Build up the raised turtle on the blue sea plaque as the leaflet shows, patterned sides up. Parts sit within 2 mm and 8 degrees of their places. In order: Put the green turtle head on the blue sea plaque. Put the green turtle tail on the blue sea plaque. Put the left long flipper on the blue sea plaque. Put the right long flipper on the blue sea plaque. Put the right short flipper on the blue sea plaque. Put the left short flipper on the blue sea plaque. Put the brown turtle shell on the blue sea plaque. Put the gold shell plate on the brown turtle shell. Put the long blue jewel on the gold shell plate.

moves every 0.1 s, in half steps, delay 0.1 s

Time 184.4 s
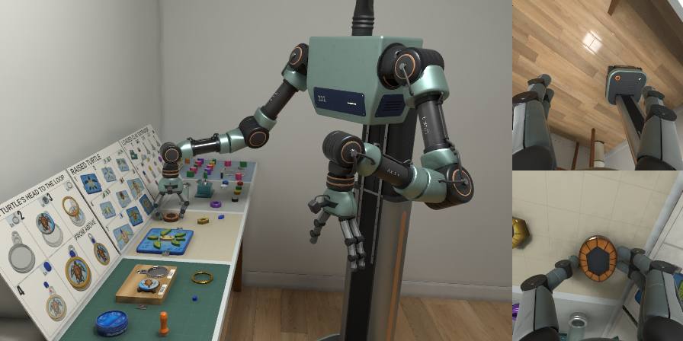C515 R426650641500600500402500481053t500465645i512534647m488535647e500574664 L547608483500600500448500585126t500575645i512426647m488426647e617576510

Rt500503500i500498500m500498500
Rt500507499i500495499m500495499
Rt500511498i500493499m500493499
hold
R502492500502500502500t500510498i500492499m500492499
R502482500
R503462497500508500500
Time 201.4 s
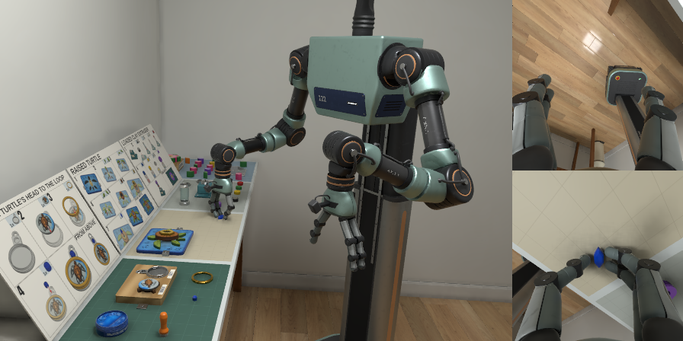C515 R472650647500600501426499567021t500481646i512518647m488518647e536577692 L547608483500600500448500585126t500575645i512426647m488426647e617576510

Rt500505500m500495500
Rt500505500i500494500m500494500
Rt500505500i500494500m500495500
Rt500501500i500499500m500494500
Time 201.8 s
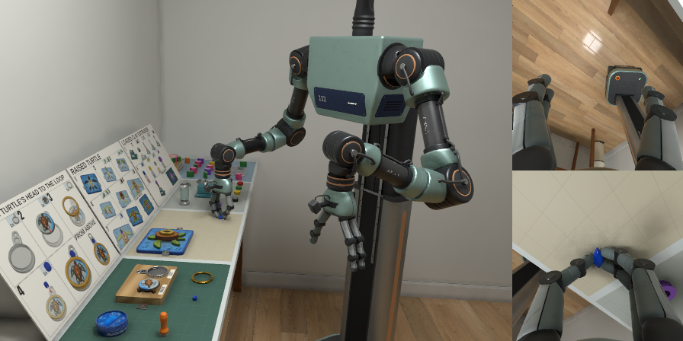C515 R472650647500600501426499567009t500486646i512512648m488512647e536577692 L547608483500600500448500585126t500575645i512426647m488426647e617576510

R502500500t500504498i500497498m500498498
Rt500507496i500495497m500496497
R502498500t500508496i500494497m500495497
R500488502498500500500
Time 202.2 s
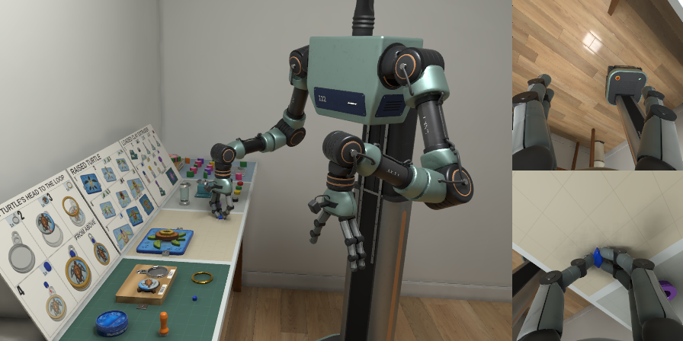C515 R472650647500600501426500567008t500487645i512512647m488512646e536577692 L547608483500600500448500585126t500575645i512426647m488426647e617576510

R500472500498504500500i500494498
R497450495500518500500t500507498
R489434483500530500500
R471438457500534500500
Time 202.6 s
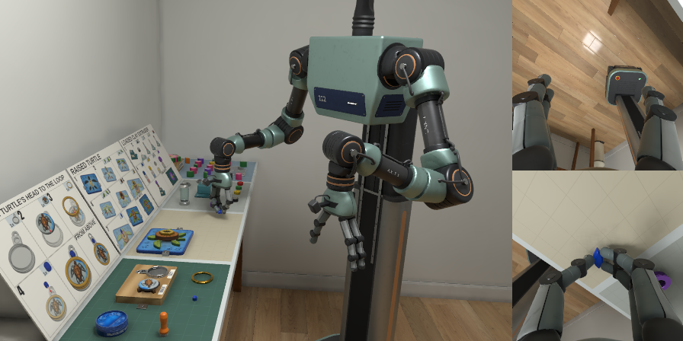C515 R471641646500600500434500575008t500487645i512512647m488512646e533574695 L547608483500600500448500585126t500575645i512426647m488426647e617576510

R452456430500532500500
R444474413500530500500
R444488412500530500500
R443494409500530500500
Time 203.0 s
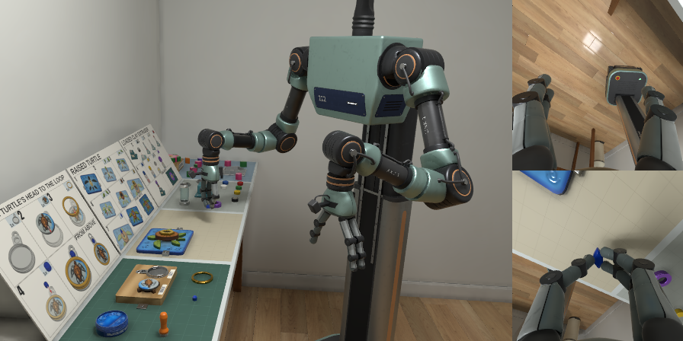C515 R461635631500600500451501587008t500487645i512512647m488512646e527581680 L547608483500600500448500585126t500575645i512426647m488426647e617576510

R444496412500528500500
R442496411500530502500
R442498413500530502500
R442498413500530502500
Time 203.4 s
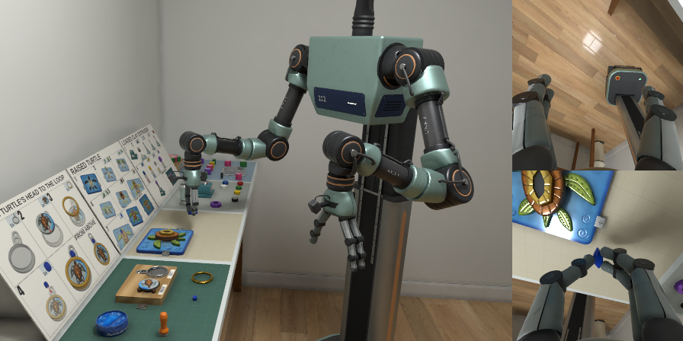C515 R448635612501600500472501596008t500487645i512512647m488512646e517583655 L547608483500600500448500585126t500575645i512426647m488426647e617576510

R442498413500528502500
R448500421500526502500
R456502433500524500500
R471506455500524500500
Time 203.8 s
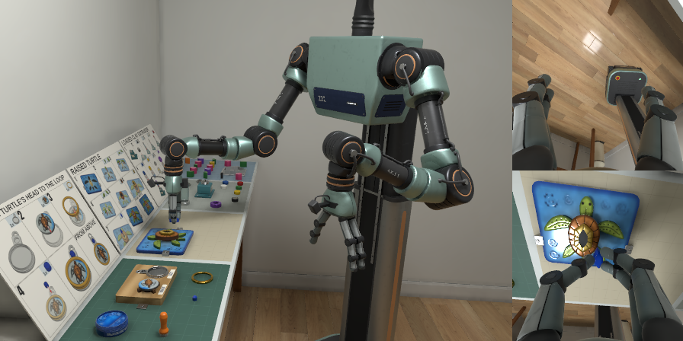C515 R435635592501600500494500600008t500487645i512512647m488512646e503574632 L547608483500600500448500585126t500575645i512426647m488426647e617576510

R483510474500524502500
R494512492500516502500
R498506500
hold
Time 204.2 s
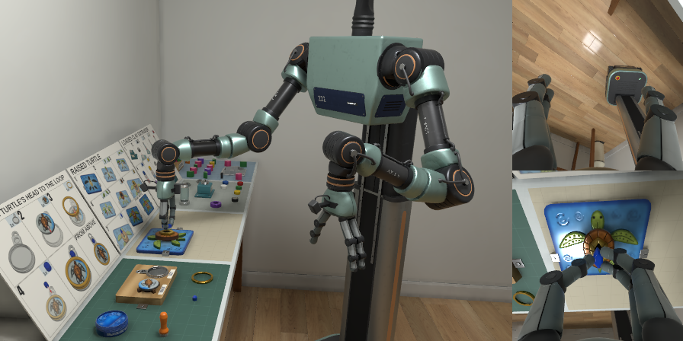C515 R432638589501600500506500600008t500487645i512512647m488512646e500571628 L547608483500600500448500585126t500575645i512426647m488426647e617576510

hold
hold
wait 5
R499502504500502502500
R499504506502504502500
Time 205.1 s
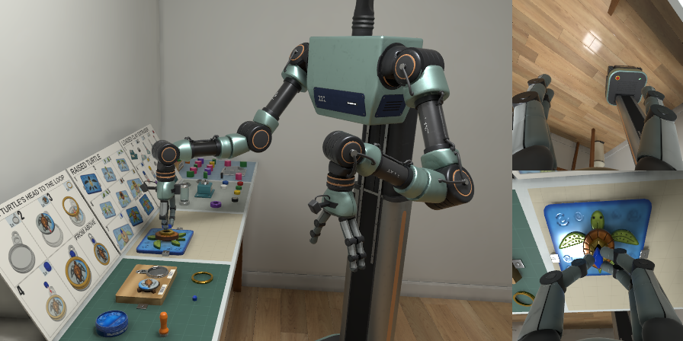C515 R432638589500600500507500600008t500487645i512512647m488512646e500571629 L547608483500600500448500585126t500575645i512426647m488426647e617576510

R501506504502504500500
R502506502500502500500
R502506502
R502506502
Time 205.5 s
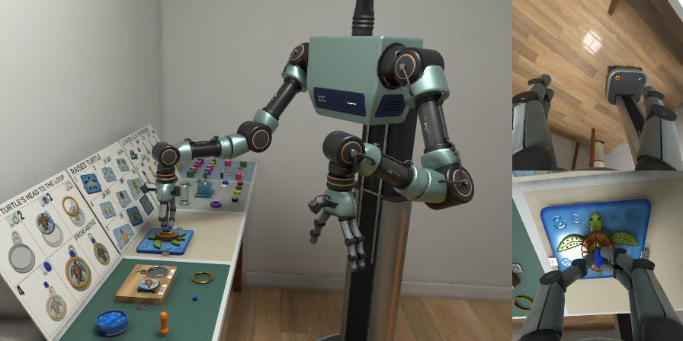C515 R432640589500600500508500600008t500487645i512512647m488512646e500571629 L547608483500600500448500585126t500575645i512426647m488426647e617576510

R502504500
R502502500
hold
R502500502
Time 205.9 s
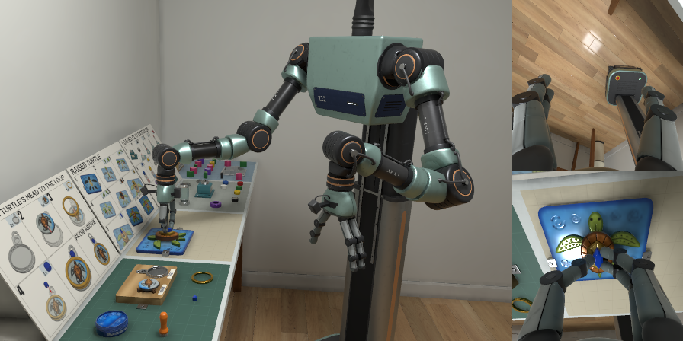C515 R432641589500600500508500600008t500487645i512512647m488512646e500571629 L547608483500600500448500585126t500575645i512426647m488426647e617576510

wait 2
Rt500504499i500497499m500497499
Rt500501500i500499500m500499500
Rt500498500i500502500m500502500
Rt500497500i500503500m500503500
Rt500496500i500504500m500504500
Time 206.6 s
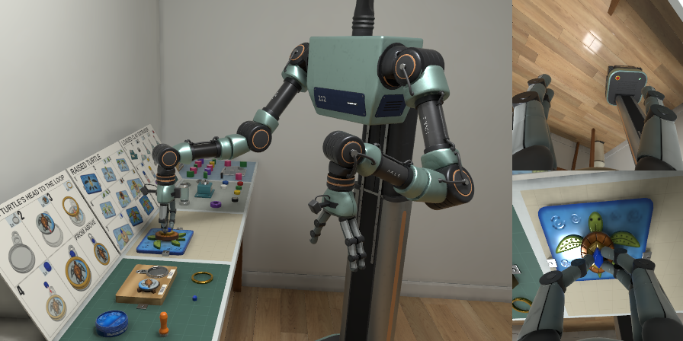C515 R432641589500600500508500600010t500486646i512513647m488513647e500571629 L547608483500600500448500585126t500575645i512426647m488426647e617576510

Rt500496500i500504500
Ri500504500m500503500
Ri500504500m500503500
Rm500503500
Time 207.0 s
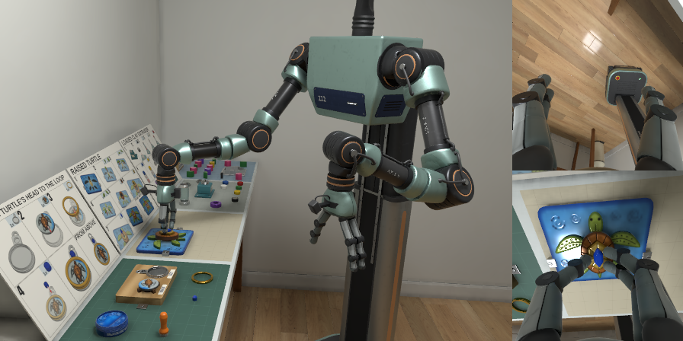C515 R432641589500600500508500600017t500482646i512517647m488516646e500571629 L547608483500600500448500585126t500575645i512426647m488426647e617576510

hold
R502492502
R506480501
R510460502498500500500i500499500m500499500
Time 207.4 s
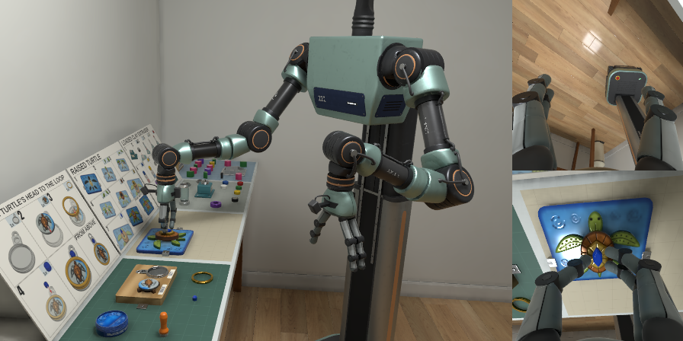C515 R432640589500600500508500600020t500482646i512519646m488518646e500571629 L547608483500600500448500585126t500575645i512426647m488426647e617576510

R516438502
R518422502
R520416501
R518422500
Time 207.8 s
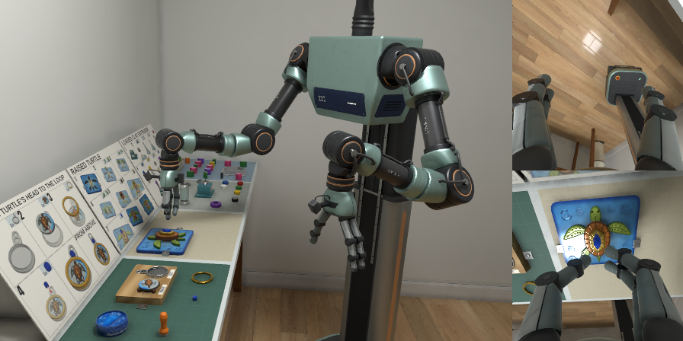C515 R435626589500600499508501600019t500482646i512518646m488517646e503574630 L547608483500600500448500585126t500575645i512426647m488426647e617576510

R518432500
R514442501
R512454503
R508466502
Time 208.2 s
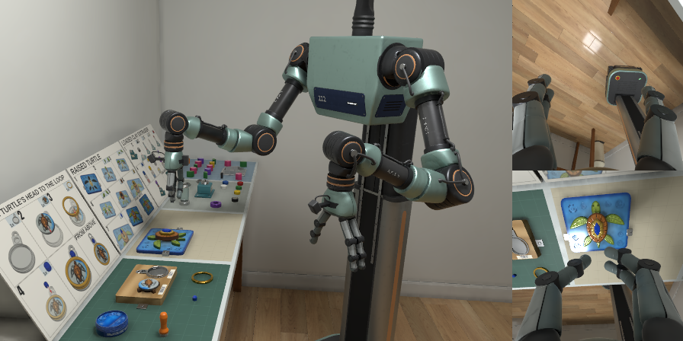C515 R439611589500600499508501600019t500482646i512518646m488517646e504574629 L547608483500600500448500585126t500575645i512426647m488426647e617576510

R506482501
R502490500
hold
hold
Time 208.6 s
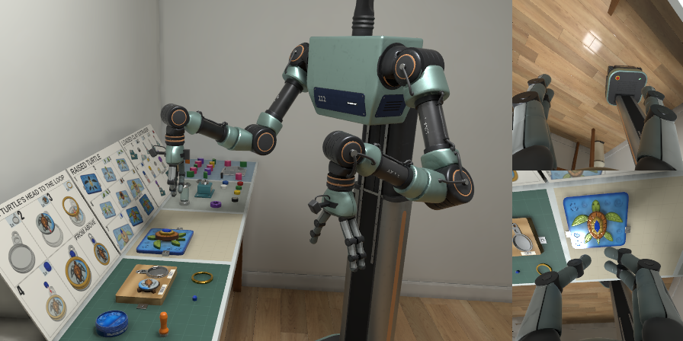C515 R439609589500600500508500600019t500482646i512518646m488517646e504574628 L547608483500600500448500585126t500575645i512426647m488426647e617576510

hold
hold
hold
hold
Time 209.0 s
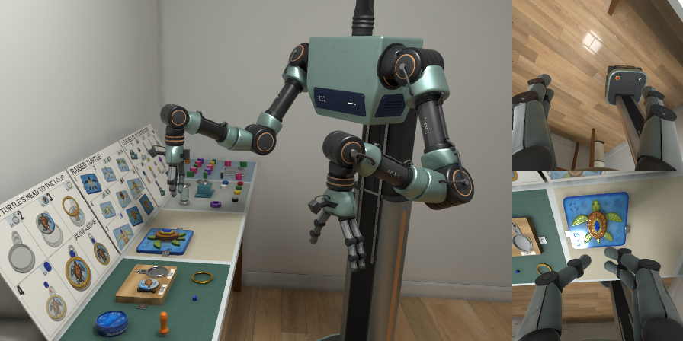C515 R439609589500600500508500600019t500482646i512518646m488517646e504574628 L547608483500600500448500585126t500575645i512426647m488426647e617576510

hold
hold
hold
hold
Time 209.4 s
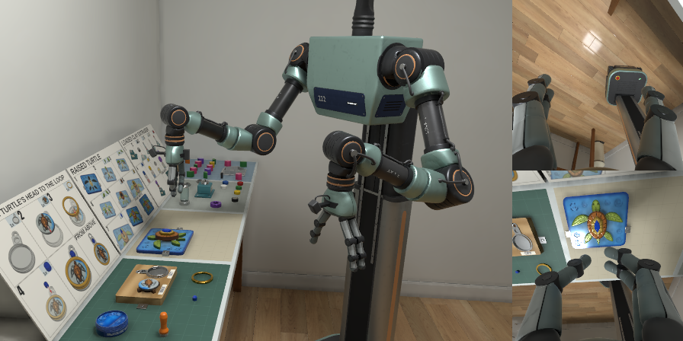C515 R439609589500600500508500600019t500482646i512518646m488517646e504574628 L547608483500600500448500585126t500575645i512426647m488426647e617576510

done
